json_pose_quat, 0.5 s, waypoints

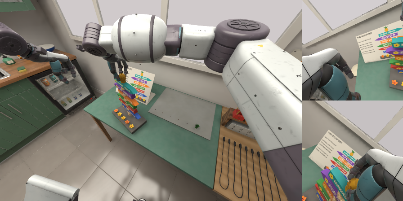R 614 317 417, 0 1 -100, 99 -11 0, 29, tips 22 34 153, 34 79 154, 9 89 156. L 511 571 436, 0 0 -100, -98 -18 1, 26, tips 22 -26 153, 22 -90 155, 9 -55 93. Base. Head 12 46. Camera 133 21 751, 68 15 -71, 22 -98 0
{"right": {"position": [0.614, 0.317, 0.417], "rotation": [0.004, -0.746, -0.666, -0.004], "gripper": 0.029, "thumb": [0.022, 0.034, 0.153], "index": [0.034, 0.079, 0.154], "middle": [0.009, 0.089, 0.156]}, "left": {"position": [0.511, 0.571, 0.436], "rotation": [0.003, 0.768, -0.641, 0.000], "gripper": 0.026, "thumb": [0.022, -0.026, 0.153], "index": [0.022, -0.090, 0.155], "middle": [0.009, -0.055, 0.093]}, "base": [0.000, 0.000, 0.000], "head": [0.218, 0.795]}

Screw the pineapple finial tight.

{"right": {"position": [0.613, 0.312, 0.419], "rotation": [0.002, -0.749, -0.663, -0.001], "gripper": 0.031, "thumb": [0.022, 0.033, 0.153], "index": [0.034, 0.080, 0.154], "middle": [0.009, 0.090, 0.156]}, "left": {"position": [0.510, 0.568, 0.438], "rotation": [0.002, 0.768, -0.641, 0.000]}, "head": [0.217, 0.795]}
